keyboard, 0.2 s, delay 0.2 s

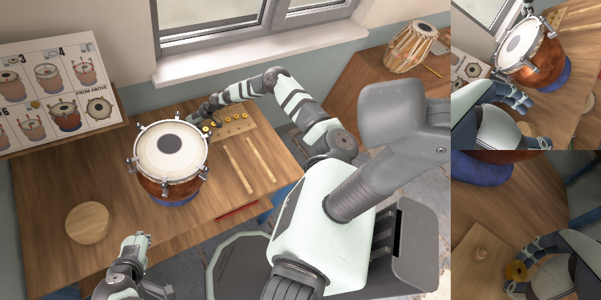R -21 982 725, 0 100 0, -98 0 -21, 26, tips 13 20 105, 20 58 105, 5 58 105, -8 34 56. L -105 689 131, 3 100 0, 9 0 -100, 43, tips 13 -12 105, 20 -67 105, 5 -67 105, -8 -34 55. Base. Camera 1012, 11 83 54, 99 -13 0

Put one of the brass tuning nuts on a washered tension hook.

R> x19 thumb 1 9 -3 index 0 -3 -1 middle 0 -2 -1 ring 1 0 -2 L> x1
